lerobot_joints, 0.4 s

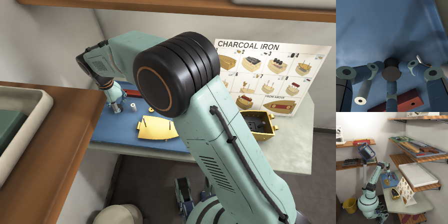R joints -41 38 74 -8 59 32, 440 390 38, 0 0 -100, 98 22 1, 28, tips 0 -23 146, 18 10 146, -20 11 146. Torso joints 162. Base. Head -7 59. Camera 48 202 597, 51 -6 -86, -11 -99 0
{"j1.pos": -40.7, "j2.pos": 38.4, "j3.pos": 74.3, "j4.pos": -8.5, "j5.pos": 58.7, "j6.pos": 31.9, "grip.pos": 20, "thumb_x.pos": 0.0, "thumb_y.pos": -22.6, "thumb_z.pos": 145.7, "index_x.pos": 17.9, "index_y.pos": 10.4, "index_z.pos": 146.4, "middle_x.pos": -19.5, "middle_y.pos": 10.7, "middle_z.pos": 146.1, "t1.pos": 162.3, "forward.pos": 0.0, "left.pos": 0.0, "turn_left.pos": 0.0, "pan.pos": -6.5, "tilt.pos": 58.9}

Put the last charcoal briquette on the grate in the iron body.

{"j1.pos": -40.9, "j2.pos": 37.2, "j3.pos": 73.5, "j4.pos": -8.4, "j5.pos": 60.7, "j6.pos": 31.8, "grip.pos": 9, "thumb_x.pos": 0.0, "thumb_y.pos": -15.2, "thumb_z.pos": 142.6, "index_x.pos": 7.0, "index_y.pos": 4.8, "index_z.pos": 141.3, "middle_x.pos": -8.7, "middle_y.pos": 4.8, "middle_z.pos": 141.3, "t1.pos": 162.3, "forward.pos": 0.0, "left.pos": 0.0, "turn_left.pos": 0.0, "pan.pos": -6.5, "tilt.pos": 58.9}
